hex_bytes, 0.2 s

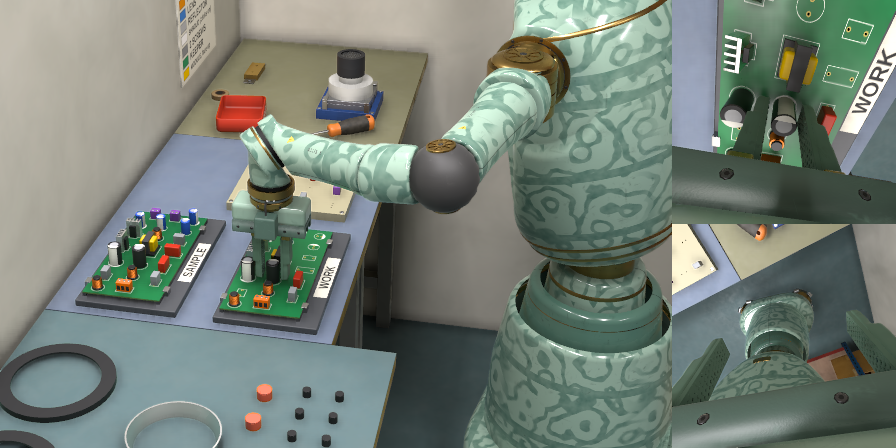R 173 652 2010, 0 100 0, 39 0 92, 110. L -88 927 1444, 0 100 0, 98 0 -19, 28. Base. Camera 953, 0 51 86, 100 -1 0

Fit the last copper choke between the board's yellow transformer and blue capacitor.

8008008008008008000008048087B3800800800BD4800800800
